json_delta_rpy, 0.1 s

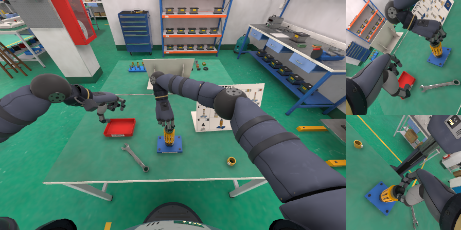R 497 21 202, -1 0 -100, -97 -26 1, 24, tips 16 27 124, 24 65 125, 7 67 125, -10 43 57, -22 41 52. L 466 239 309, 0 0 -100, -87 49 0, 38, tips 15 -10 114, 15 -83 115, 7 -44 74, -10 -40 66, -21 -39 60. Base. Head 0 48. Camera 129 1 685, 67 0 -74, 0 -100 0

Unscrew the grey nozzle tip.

{"right": {"grip": 0.32, "ring": {"ring_x": 0.1, "ring_y": -1.2, "ring_z": 0.6}}}
